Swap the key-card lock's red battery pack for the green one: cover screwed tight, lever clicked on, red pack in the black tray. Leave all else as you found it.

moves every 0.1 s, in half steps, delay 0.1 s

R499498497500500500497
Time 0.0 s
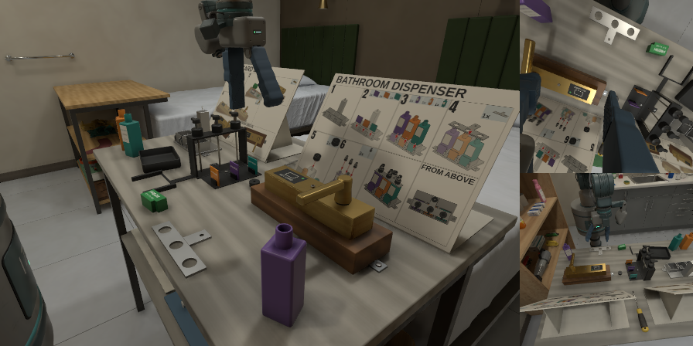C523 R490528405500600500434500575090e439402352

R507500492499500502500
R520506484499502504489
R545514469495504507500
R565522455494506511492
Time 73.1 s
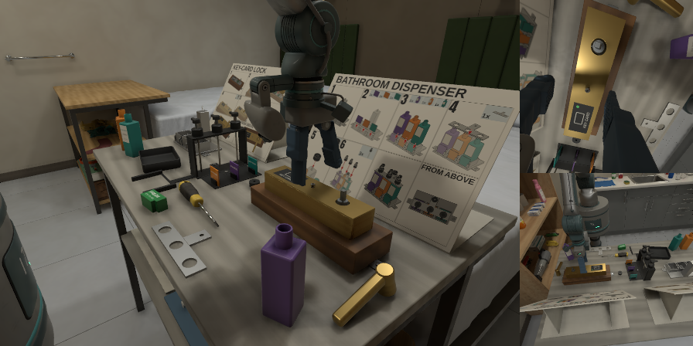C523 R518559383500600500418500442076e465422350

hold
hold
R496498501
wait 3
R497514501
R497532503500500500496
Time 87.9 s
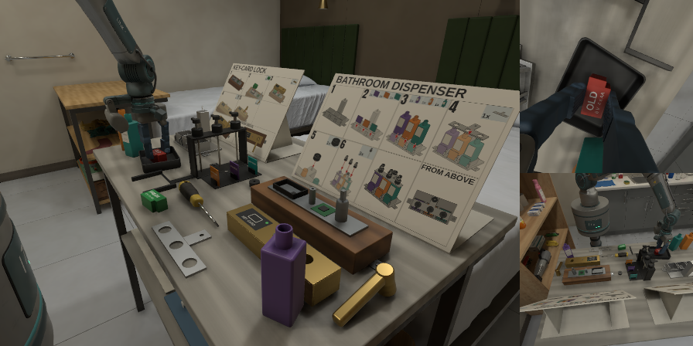C523 R416580474500600501423500436033e408449404

R501496498
hold
hold
hold
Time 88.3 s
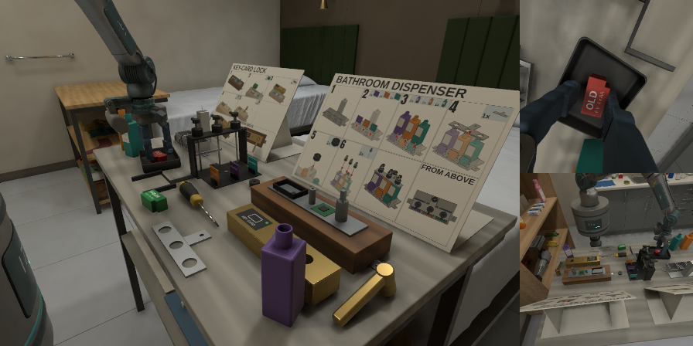C523 R416580474500600500423500436043e408450404

hold
R498488495
R496478494
R496460494
R500448489
R511446455497498497500
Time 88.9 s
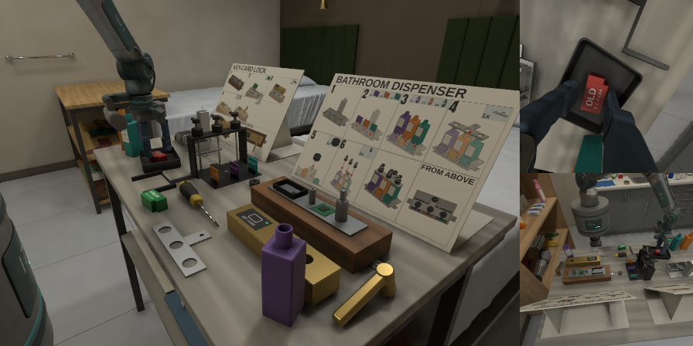C523 R415577473500600501423500436043e407447403

R526454414494496494503
R536470379490496492500
R539484365488496492504
R540494361487496489500
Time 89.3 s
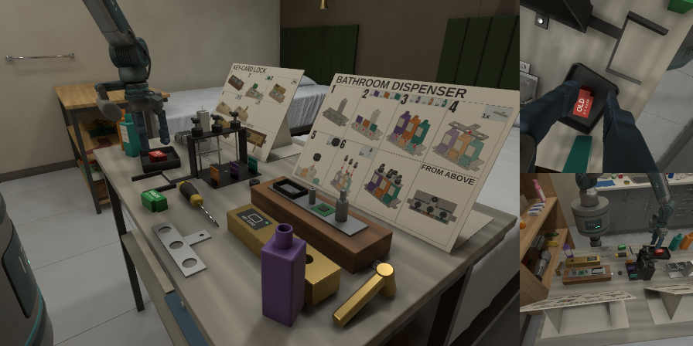C523 R419568459503600498424501435044e408433397

R541496360487496489500
R541494360487494489500
R541494360487494489503
R538494367487496489500
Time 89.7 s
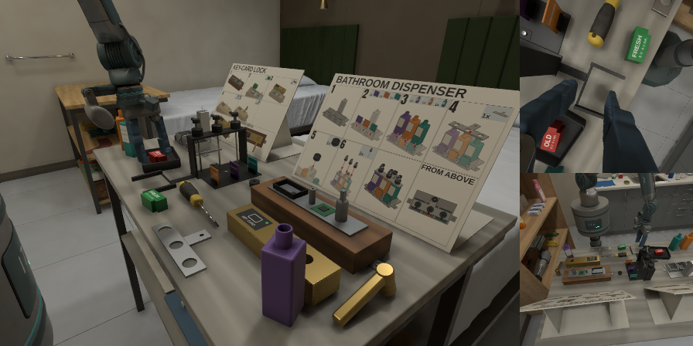C523 R427567432510599490426501432047e411422389

R535494377489496490500
R527496404490496492500
R519496433494498494500
R510498465495500496500
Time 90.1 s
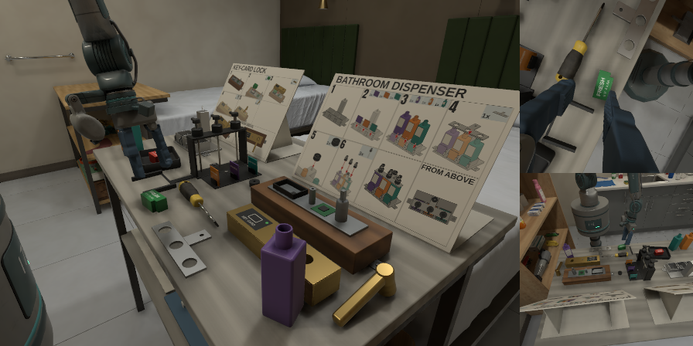C523 R434567408516597484429500430050e414416383

hold
hold
hold
hold
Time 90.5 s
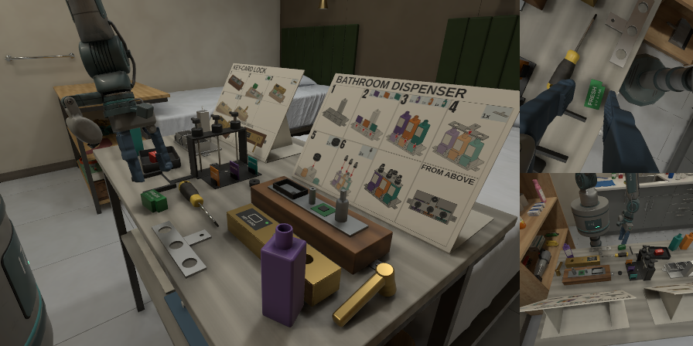C523 R435567404518597482429500430050e415415383

R499514497
R499532497500500500496
R499554497
R501562498500498500491
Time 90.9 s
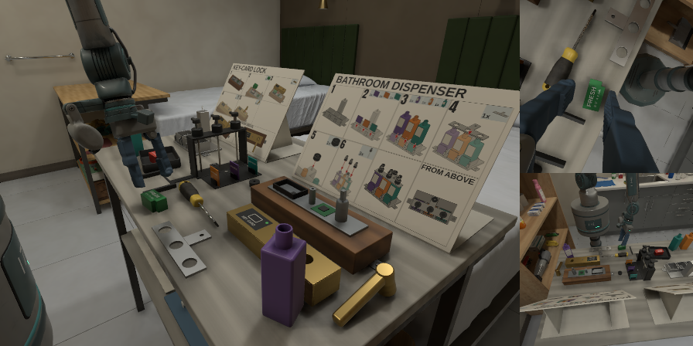C523 R435571404518597481429500430050e415418385

R502554501
R504534501
R504512501503500499500
hold
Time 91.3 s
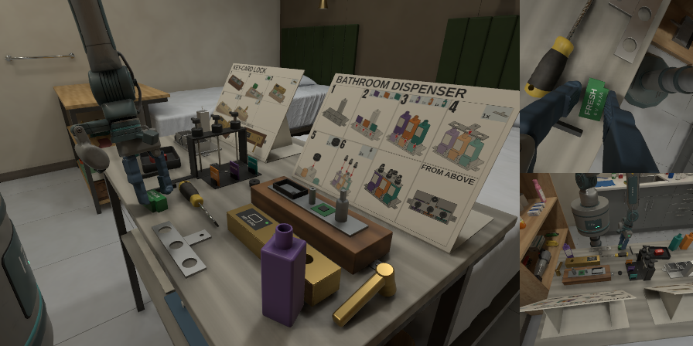C523 R435581405518596481429500430041e417427391

hold
hold
R501498498500500500460
hold
hold
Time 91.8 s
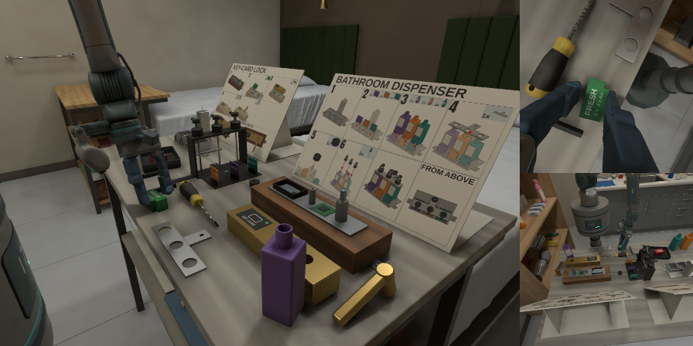C523 R435581405519597482429500429041e417427391

R499498497
hold
hold
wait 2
R501478498
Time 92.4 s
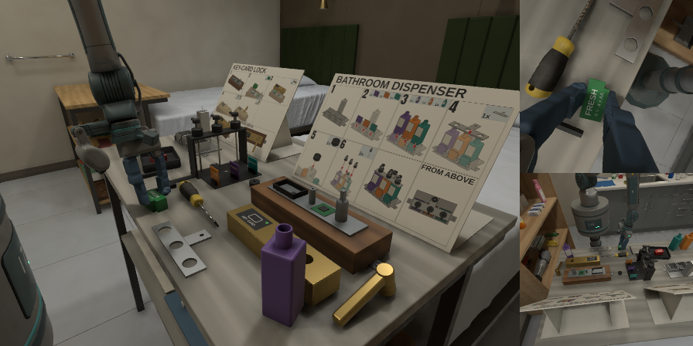C523 R435581405519597482429500429033e417427391

R505458498
R531440496502502501500
R562440492500504500500
R595448489500506500500
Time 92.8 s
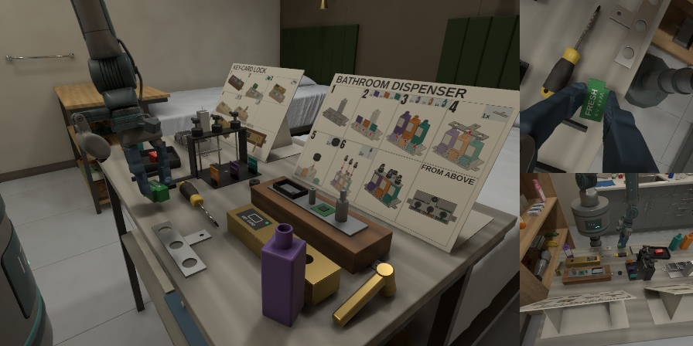C523 R439573405518597482429501430033e418422387

R614460489500508500500
R622466490500508500500
R623470488499506497500
R623470488499506497500
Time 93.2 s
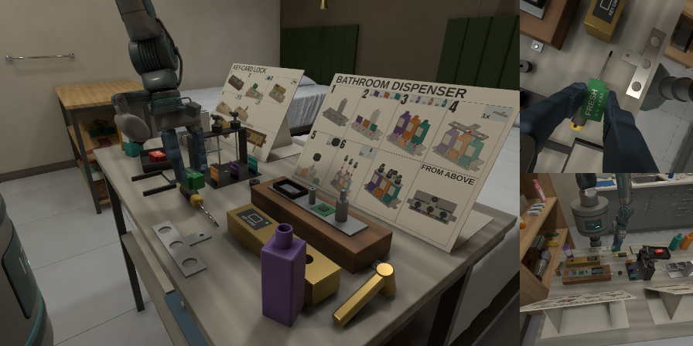C523 R462565403516597481425499434033e430417379

R623472488501506498500
R625470489501508498500
R625472489501508498500
R625470489499506497500
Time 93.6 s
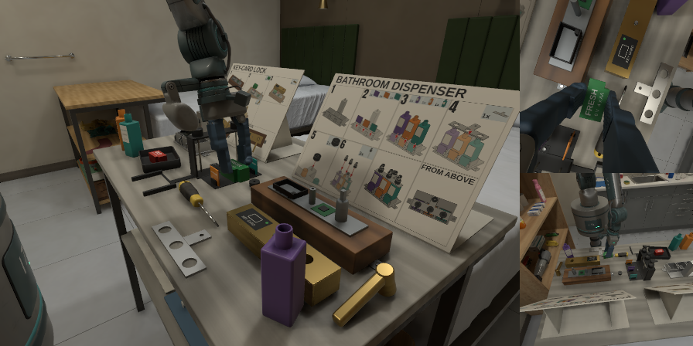C523 R486560401515597480422500438033e443418372

R620474489499506497500
R605490490501506496500
R581508492
R546524497501502498500
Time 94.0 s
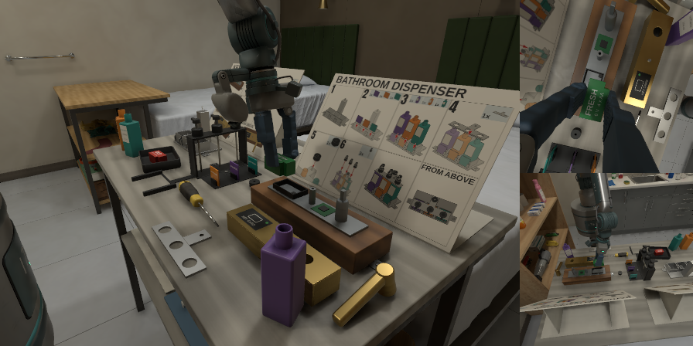C523 R509557398515597480419500441033e453422367

R515530499
R498528499
R496518499
R498508499
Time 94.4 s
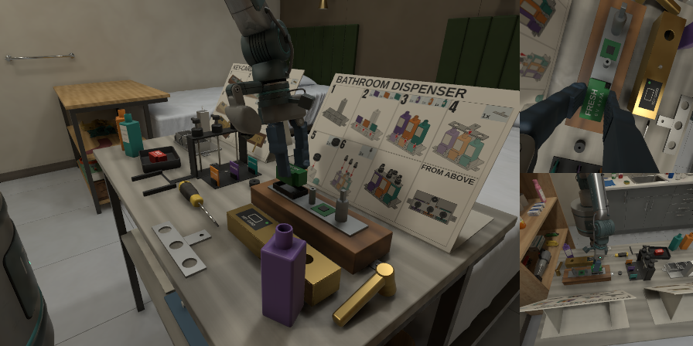C523 R513563398515597479419500441033e458428368

R498502499
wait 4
R498496499
hold
hold
R498498499
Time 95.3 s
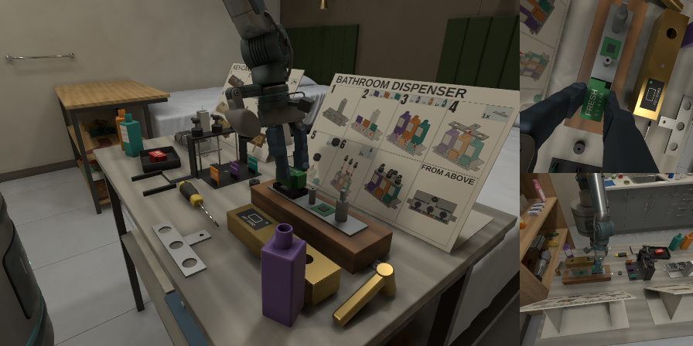C523 R513564398515597479419500441033e458429368

R496502501
R496506501
R498508499
R501508498
R499508497
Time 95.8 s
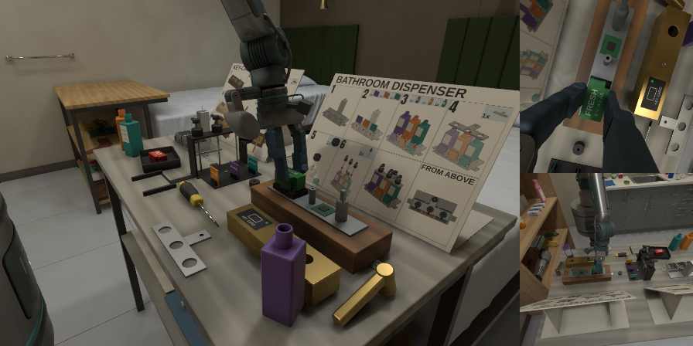C523 R513565399515597479419500441033e458430369

R498508499
R498508499
R498508499
R498506499
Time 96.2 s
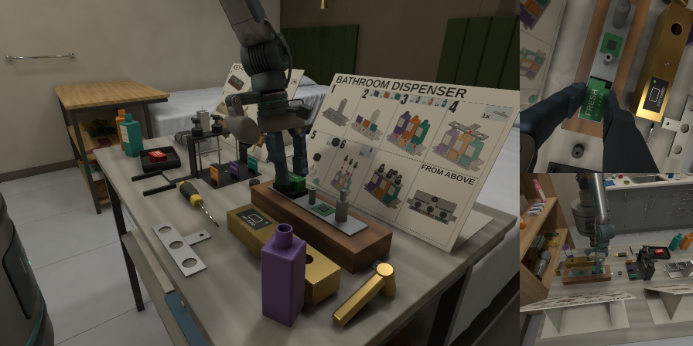C523 R513567399515597479419500441033e459431370

R498504499
hold
hold
R498498499
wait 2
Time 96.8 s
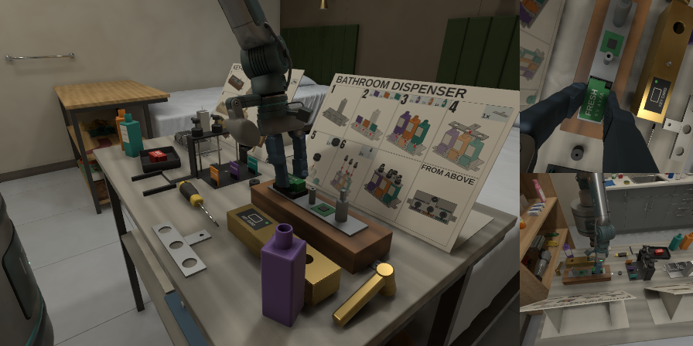C523 R513568399515597479419500441033e459432370

hold
hold
hold
R498498499502500501510
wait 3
R499492497
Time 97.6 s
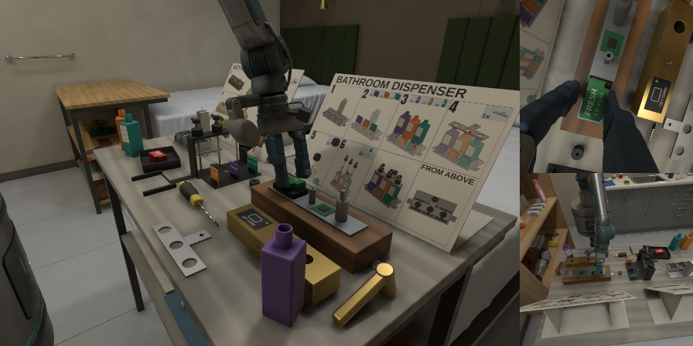C523 R513568399515597480419500442043e459432370

R496484494
R496472494
R495458496
R492454480502502501511
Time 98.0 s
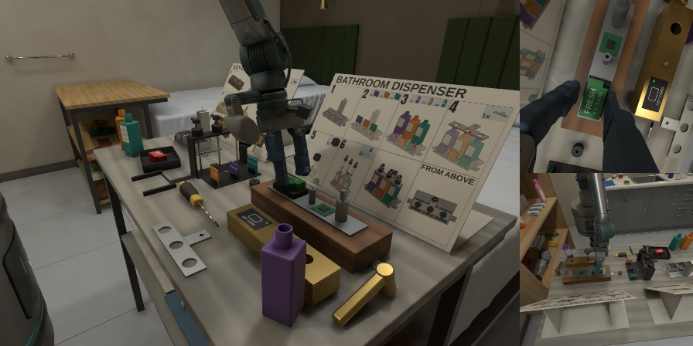C523 R512566398515597480419501441043e459430369

R483460452507502505500
R473480419512500508524
R467498400515500512500
R466516393516500514509
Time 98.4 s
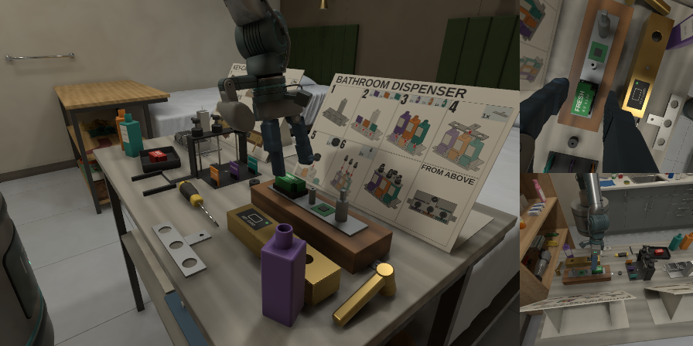C523 R509559390513598484419501442067e457421361

R465526394514502514500
R467534401513500511500
R470538415514500509500
R475536432510500508500
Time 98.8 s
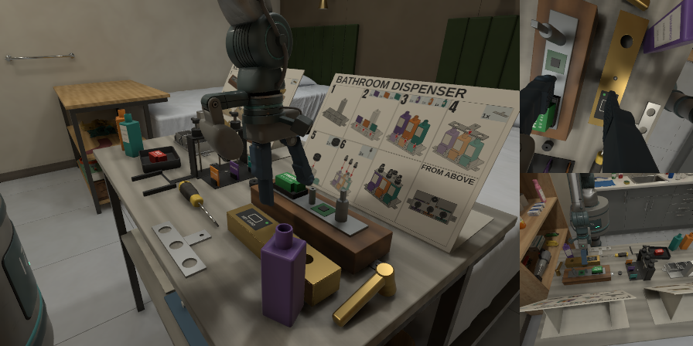C523 R503564369505600495418501442076e461416349

R482528454506502506500
R488516475
R493506489501500503500
hold
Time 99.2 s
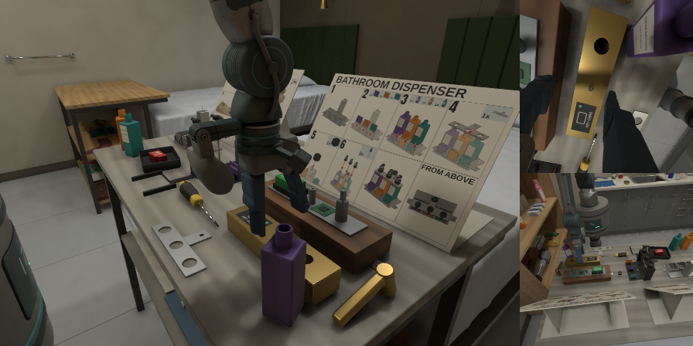C523 R499570359500600500418500443076e466418343

hold
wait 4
R497498501
hold
hold
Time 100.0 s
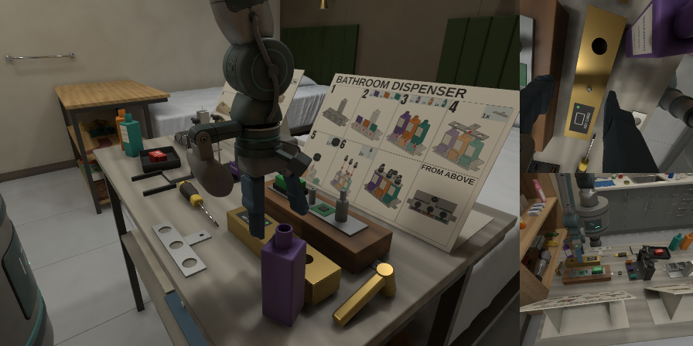C523 R499570359500600500418500442076e466418342

hold
R497514501500500500497
R497530501500500500496
R497546501
R497550501501500498495
